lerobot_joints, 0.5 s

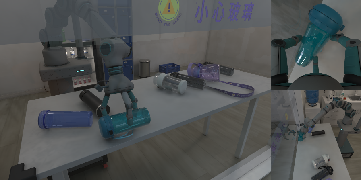R joints -22 47 6 72 -16 34 -143, 781 184 59, 38 -2 -92, -92 5 -38, 105, tips 0 -61 180, 55 31 179, -54 31 179. Camera 1314 -37 434, -82 42 -40, 46 89 -2
{"j1.pos": -21.7, "j2.pos": 47.5, "j3.pos": 6.3, "j4.pos": 72.3, "j5.pos": -16.1, "j6.pos": 34.3, "j7.pos": -143.4, "grip.pos": 57, "thumb_x.pos": 0.0, "thumb_y.pos": -60.5, "thumb_z.pos": 180.0, "index_x.pos": 54.9, "index_y.pos": 31.1, "index_z.pos": 179.5, "middle_x.pos": -54.5, "middle_y.pos": 30.8, "middle_z.pos": 179.2}

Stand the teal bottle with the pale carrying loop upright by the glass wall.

{"j1.pos": -22.2, "j2.pos": 43.9, "j3.pos": 6.3, "j4.pos": 74.8, "j5.pos": -15.9, "j6.pos": 35.6, "j7.pos": -143.3, "grip.pos": 49, "thumb_x.pos": 0.0, "thumb_y.pos": -52.1, "thumb_z.pos": 178.7, "index_x.pos": 51.0, "index_y.pos": 24.8, "index_z.pos": 178.9, "middle_x.pos": -50.8, "middle_y.pos": 25.7, "middle_z.pos": 178.8}
